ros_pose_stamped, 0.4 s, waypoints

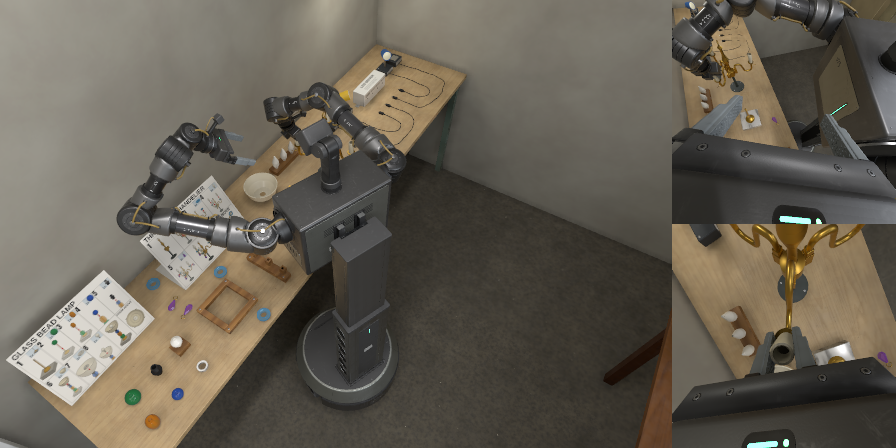R 639 -200 289, 5 -35 -94, -99 -13 0, 23. L 321 160 687, -8 -78 -62, -99 15 -6, 110. Base. Camera -777 507 1752, 50 -31 -80, -57 -82 -4
right_pose: {position: {x: 0.6386, y: -0.1999, z: 0.2892}, orientation: {x: 0.738, y: -0.651, z: 0.134, w: 0.117}}
right_gripper: {position: 0.0232}
left_pose: {position: {x: 0.3207, y: 0.1600, z: 0.6874}, orientation: {x: 0.576, y: -0.692, z: 0.303, w: 0.313}}
left_gripper: {position: 0.1100}
base: {forward: 0.0000, left: 0.0000, turn_left: 0.000}

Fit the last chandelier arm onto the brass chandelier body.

right_pose: {position: {x: 0.6385, y: -0.1965, z: 0.2793}, orientation: {x: 0.739, y: -0.651, z: 0.129, w: 0.114}}
right_gripper: {position: 0.0002}
left_pose: {position: {x: 0.3206, y: 0.1602, z: 0.6874}, orientation: {x: 0.576, y: -0.692, z: 0.303, w: 0.313}}
